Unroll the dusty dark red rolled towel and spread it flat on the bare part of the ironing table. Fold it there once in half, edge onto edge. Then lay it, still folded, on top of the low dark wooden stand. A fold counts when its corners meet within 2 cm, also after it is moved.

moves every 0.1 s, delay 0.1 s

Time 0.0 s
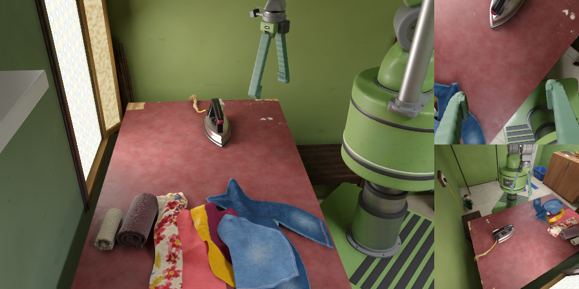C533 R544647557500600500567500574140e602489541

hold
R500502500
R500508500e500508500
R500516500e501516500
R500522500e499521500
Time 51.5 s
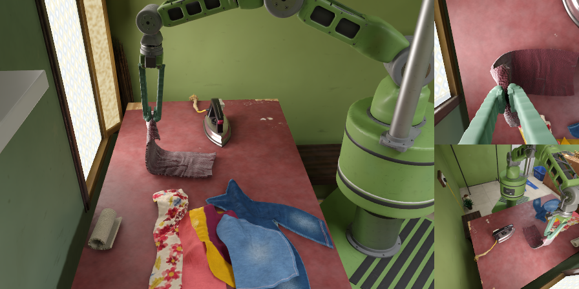C533 R441670551488599500599512505003e545570540

R456506498500500512500
R465504498500500511500
R477502499500500509500
R495497500
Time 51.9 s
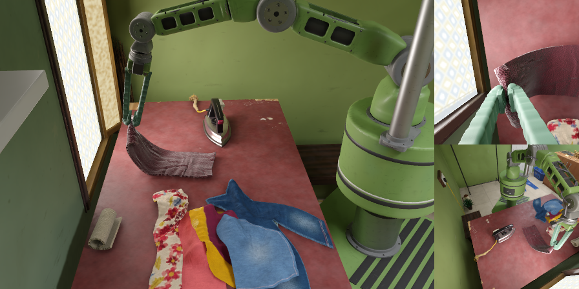C533 R426672550474597501596526505003e543576540

R510496501
R524499502500500497500
R535501502500500492500
R541505502500500489500
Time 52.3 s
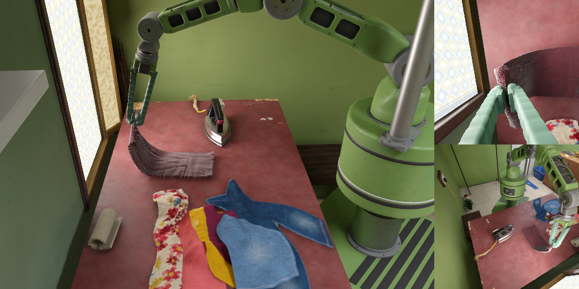C533 R433672550475597501597525505003e546568540

R544507502500500486500
R542506502499500486500
R537507502499500487500
R527505501500500491500
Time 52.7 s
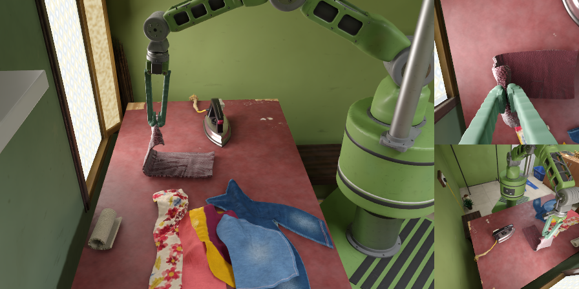C533 R453675551494600500600506505002e549563541

R516503500500500494500
R507501500
R502501501500500498500
hold
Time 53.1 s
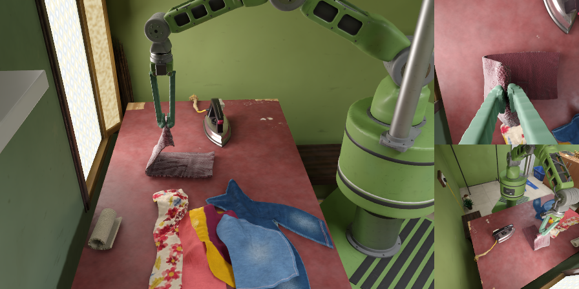C533 R457676551500600500600500505002e549563541

hold
hold
hold
hold
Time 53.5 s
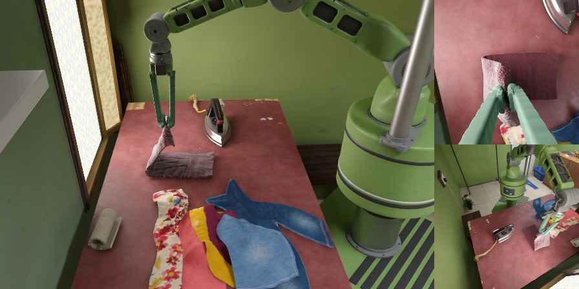C533 R457676551500600500600500505002e549563541

hold
hold
hold
hold
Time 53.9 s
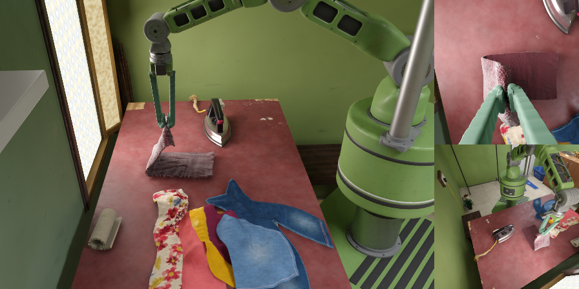C533 R457676551500600500600500505002e549563541

R504501500500501500500
R509504500500502500500
R518507500500504500500
R525510500500505499500
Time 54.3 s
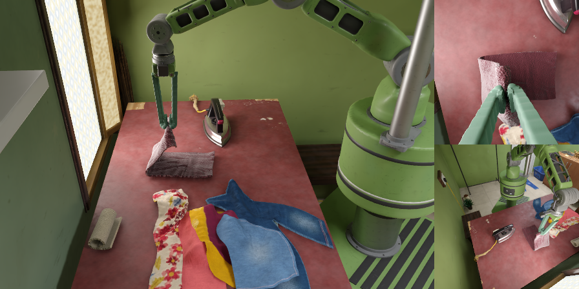C533 R460677551500600500600500503002e550561541

R530514500500506499500
R532517500500506500500
R533519499500504500500
R532521498500502499500
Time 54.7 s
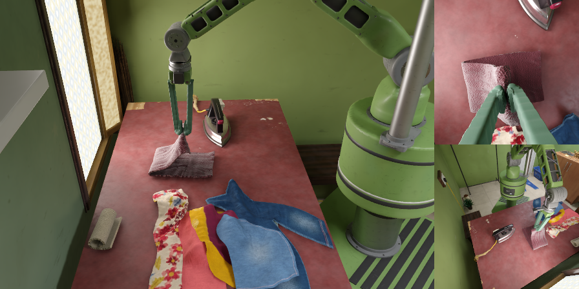C533 R475685551499600500600501494002e557550541

R528523498
R525523499
R521522499
R517522499
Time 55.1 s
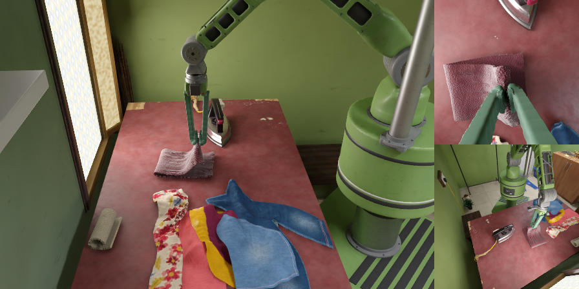C533 R486695550500600500600500494002e559548541

R514522499
R511520499
R507514500
R504508500
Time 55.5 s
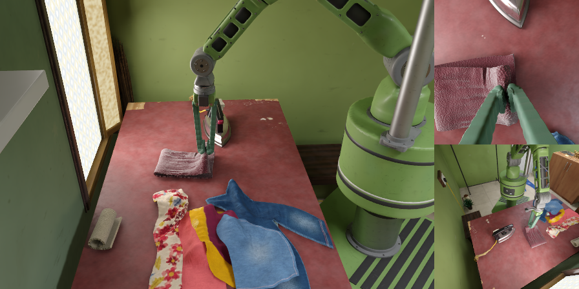C533 R491703550500600500600500494002e557550541

R502503500
hold
hold
R500501500
R501503501
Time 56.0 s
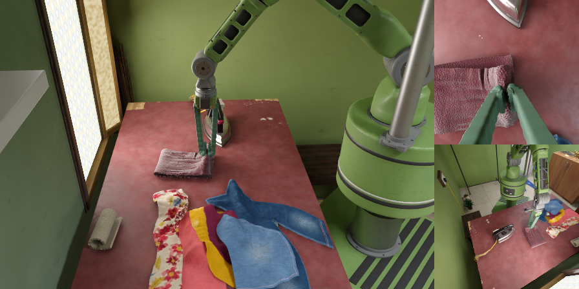C533 R492704550500600500600500494002e557551541

R501507502
R502510504
R502512505
R502513505
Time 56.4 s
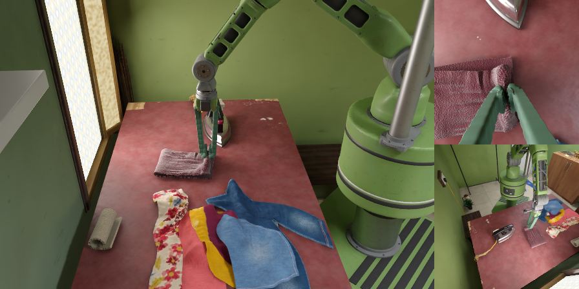C533 R493707551500600500600500494002e556552542

R503513504
R502511504
R501507503
R501504502500501500540
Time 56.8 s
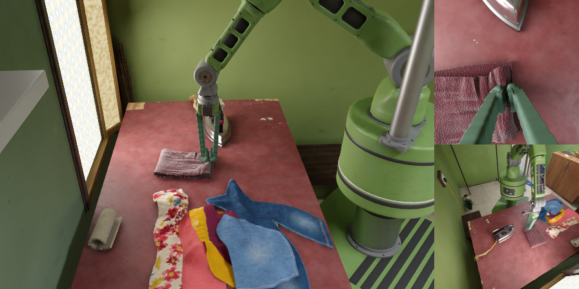C533 R493712553500600500600500494002e554555543

R503502500500501500540
R505501500500500500540
R506501500500500500540
R506501500500500500540
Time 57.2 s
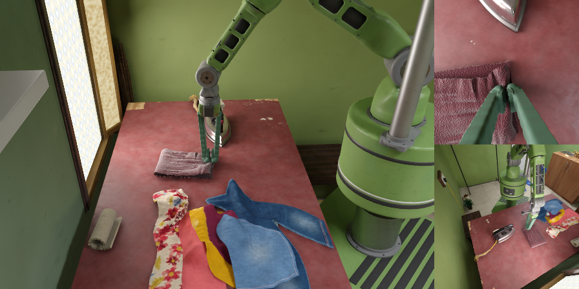C533 R495713553500600500600500493006e554555544

R506500500500500500540
R506499499500500500540
R502495499500500500540
R497488499500500500540
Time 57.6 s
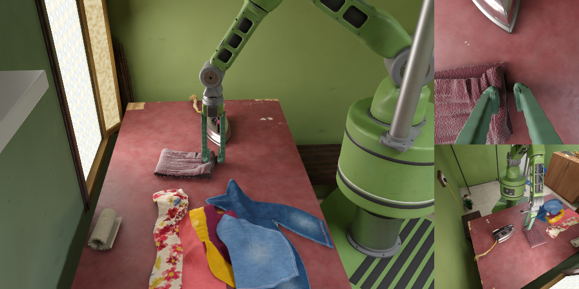C533 R498713553500600500600500494032e555553544

R494479499500500500539
R492471498
R491467498
R492469498
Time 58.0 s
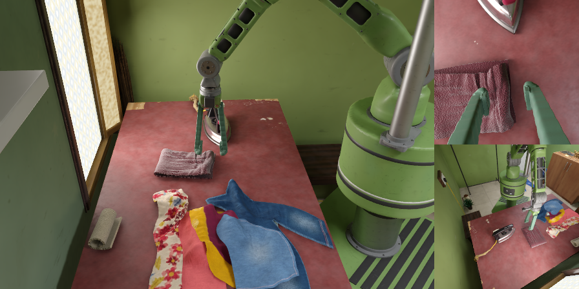C533 R495702552499600500600501493069e558549543

R494476498
R496484498
R498493499
hold
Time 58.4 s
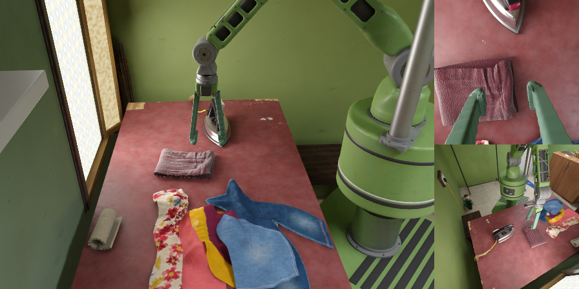C533 R492693552500600500600500494076e562544542

hold
hold
R500504500500500500504
R499508500500500501500
R499513499500500502500
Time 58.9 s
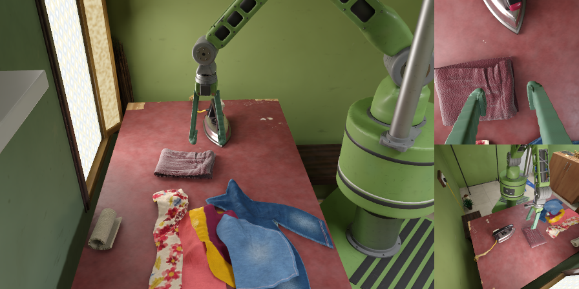C533 R492694552500600500600500494076e561545542

R499518499500500503500
R498524499500500504500
R497527499500500504500
R498526499501500503500
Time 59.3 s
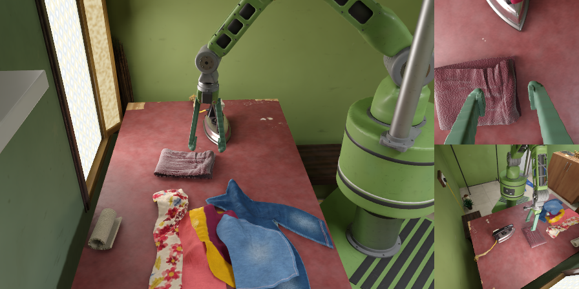C533 R491703551495600500600505493080e558549542

R498523499501500503500
R499519500500500502500
R500515500
R500512500
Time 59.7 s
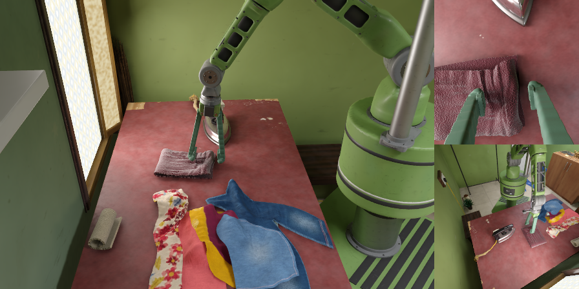C533 R491712551492600501599508493080e556553542

R500509500500500500489
R500506500
R500505500500500500478
R497504500500500501500
